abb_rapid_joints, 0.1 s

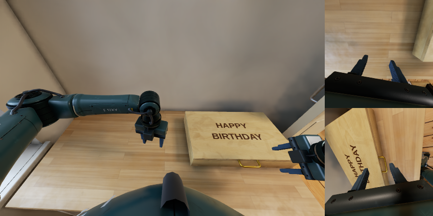R joints 67 104 -83 136 -110 57 125, 331 -388 915, 37 2 -93, -93 -5 -37, 59. L joints 78 28 -90 110 -102 88 71, 389 64 880, 0 0 -100, -18 -98 0, 61. Torso joints 388. Base. Head 4 42. Camera 113 6 1322, 74 5 -67, 7 -100 0
T_ROB_R: MoveAbsJ [67.0,103.6,-82.8,135.7,-109.8,57.3,125.5], vmax, fine, tool0;
T_ROB_R: g_MoveTo 58.7;
T_ROB_L: MoveAbsJ [77.7,28.1,-90.1,109.6,-102.1,88.4,71.4], vmax, fine, tool0;
T_ROB_L: g_MoveTo 61.4;
Set_torso [387.6];
Set_base [0.0,0.0,0.0];
Set_head [4.0,42.0];

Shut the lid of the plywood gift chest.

T_ROB_R: MoveAbsJ [68.3,105.8,-79.4,134.0,-103.3,60.1,119.9], vmax, fine, tool0;
T_ROB_R: g_MoveTo 64.7;
Set_base [0.3,0.0,0.0];
Set_head [3.9,42.0];
